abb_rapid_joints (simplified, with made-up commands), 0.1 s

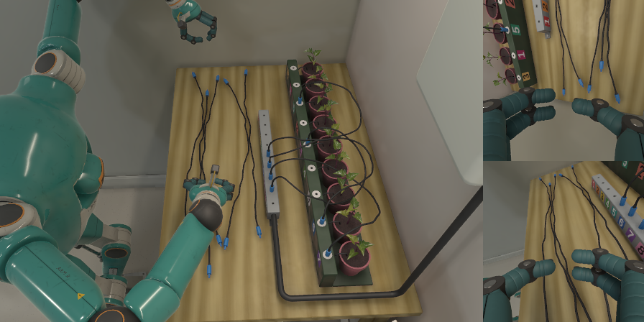R joints 108 73 -87 116 -50 30 -123, 459 -17 127, 1 79 -61, 97 -16 -19, 18, tips 0 -18 129, 12 17 131, -12 17 131. L joints 131 122 -94 113 99 -71 9, 468 470 230, 48 -4 -88, -86 17 -48, 18, tips 0 18 129, 12 -17 130, -12 -17 130. Torso joints 400. Base. Camera 504 -645 1009, 4 62 -78, 100 -7 -1
T_ROB_R: MoveAbsJ [107.7,73.1,-87.3,116.4,-50.4,30.0,-123.4], v10, fine, tool0;
T_ROB_R: g_MoveTo 18.3;
T_ROB_R: Set_thumb [0.0,-18.2,129.2];
T_ROB_R: Set_index [11.5,17.4,130.6];
T_ROB_R: Set_middle [-11.5,17.1,130.6];
T_ROB_L: MoveAbsJ [130.9,121.7,-93.8,113.5,99.1,-71.2,9.4], v10, fine, tool0;
T_ROB_L: g_MoveTo 18.2;
T_ROB_L: Set_thumb [0.0,18.3,129.4];
T_ROB_L: Set_index [11.5,-17.3,130.4];
T_ROB_L: Set_middle [-11.5,-16.6,130.1];
Set_torso [400.2];
Set_base [0.0,0.0,0.0];

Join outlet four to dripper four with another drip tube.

T_ROB_R: MoveAbsJ [113.1,74.7,-89.6,117.8,-54.7,41.9,-123.1], v300, fine, tool0;
T_ROB_R: g_MoveTo 18.2;
T_ROB_R: Set_thumb [0.0,-18.6,129.5];
T_ROB_R: Set_index [11.5,17.6,131.0];
T_ROB_R: Set_middle [-11.5,17.2,130.9];
T_ROB_L: MoveAbsJ [126.8,123.5,-94.8,114.3,95.2,-73.5,7.5], v400, fine, tool0;
T_ROB_L: g_MoveTo 18.1;
T_ROB_L: Set_thumb [0.0,18.4,129.2];
T_ROB_L: Set_index [11.5,-17.6,130.5];
T_ROB_L: Set_middle [-11.5,-17.4,130.0];
Set_base [0.2,-0.1,0.0];
